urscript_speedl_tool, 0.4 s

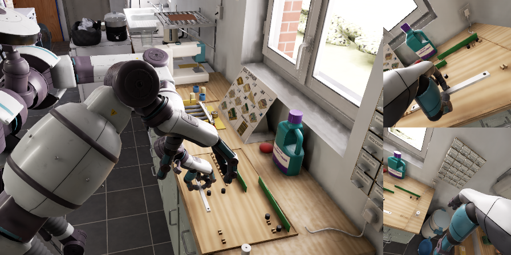R 10 444 538, 0 100 0, 100 0 4, 119, tips 21 -14 152, 30 130 154, 6 130 155. L 41 867 948, 1 100 0, -94 1 -33, 0, tips 24 -43 132, 27 -72 136, 9 -56 79. Base. Camera 922, 0 52 85, 100 -1 0

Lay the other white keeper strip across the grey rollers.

speedl(in_tool([0.000, 0.000, 0.000, 0.00, 0.00, 0.00]), a=5) # right
rq_move(0) # right
set_thumb([0.000, 0.000, 0.000]) # right
set_index([0.000, 0.000, 0.000]) # right
set_middle([0.000, 0.000, 0.000]) # right
speedl(in_tool([-0.226, -0.032, -0.017, -0.01, -0.01, 0.00]), a=5) # left
rq_move(254) # left
set_thumb([0.000, 0.000, 0.000]) # left
set_index([0.000, 0.000, 0.000]) # left
set_middle([0.000, 0.000, 0.000]) # left
set_base([0.000, 0.000, 0.000])
